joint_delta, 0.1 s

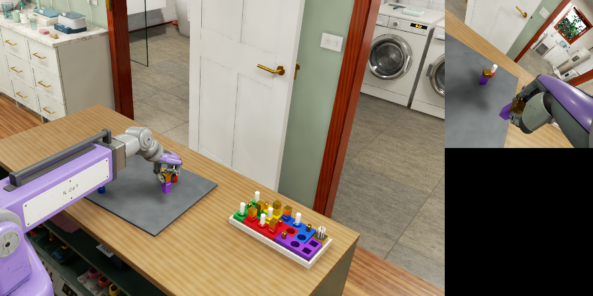R joints -23 85 27 -13 -50 22, 626 223 141, 0 0 -100, 99 10 0, 17, tips 15 31 122, 24 63 123, 6 63 123, -8 29 69, -17 30 59. Torso joints 702. Base. Camera 9 -794 982, 55 66 -52, 78 -62 5

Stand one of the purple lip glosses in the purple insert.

R557520509548491416485t501515495i499493498m500491497r500500497l500500500 B500500500
